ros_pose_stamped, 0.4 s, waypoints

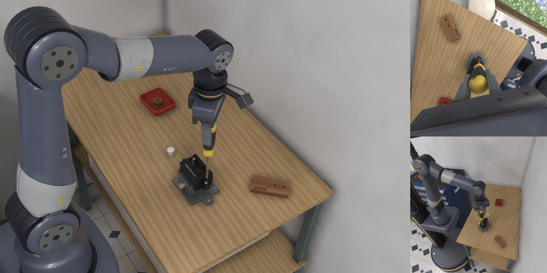R 457 -17 237, 2 -2 -100, -82 -58 0, 33. Base. Camera -57 -607 997, 46 54 -70, 78 -62 4
pose: {position: {x: 0.4567, y: -0.0167, z: 0.2373}, orientation: {x: 0.888, y: -0.459, z: 0.012, w: 0.005}}
gripper: {position: 0.0327}
base: {forward: 0.0000, left: 0.0000, turn_left: 0.000}

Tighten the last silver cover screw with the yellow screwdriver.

pose: {position: {x: 0.4567, y: -0.0167, z: 0.2293}, orientation: {x: 0.860, y: -0.510, z: 0.010, w: 0.005}}
gripper: {position: 0.0233}
base: {forward: 0.0003, left: 0.0001, turn_left: -0.001}
